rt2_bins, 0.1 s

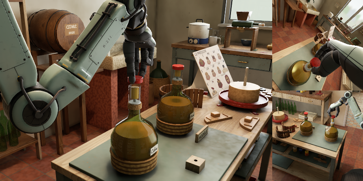R 526 -65 338, 0 0 -100, 96 29 0, 39, tips 19 26 149, 31 85 150, 8 85 150, -14 51 68. Base. Camera -142 -543 559, 77 55 -31, 58 -81 1

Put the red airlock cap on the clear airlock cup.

0 128 128 125 128 128 128 200 128 128 128 128 128 128 128 128 128 128 128 128 128 128 128
